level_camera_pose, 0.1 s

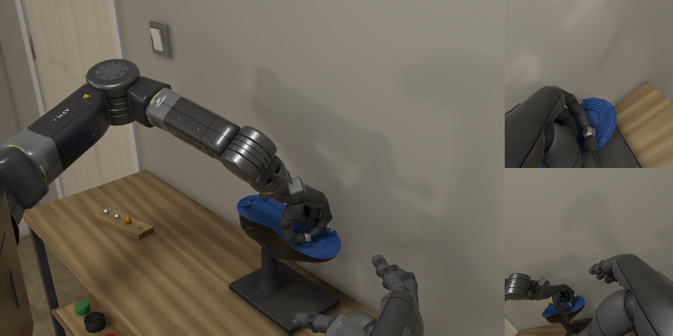R 82 429 560, -44 22 87, 84 -25 48, 96, tips 15 -12 123, 21 106 124, 4 106 125, -13 107 122, -28 104 102. L 65 580 912, -1 100 0, -83 -1 -56, 4, tips 18 -33 106, 18 -60 107, 6 -44 68, -10 -40 61, -21 -40 55. Base. Camera 785, -2 43 90, 100 6 0
R521607390456522587584475548096t500500500i500500500m500500500r500500500l500500500 L516645478499600500417499444004t500500500i500500500m500500500r500500500l500500500 B500500500

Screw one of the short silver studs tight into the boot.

L517645478500600500401500485000t500493497i501507497m500500498r500500498l500500499
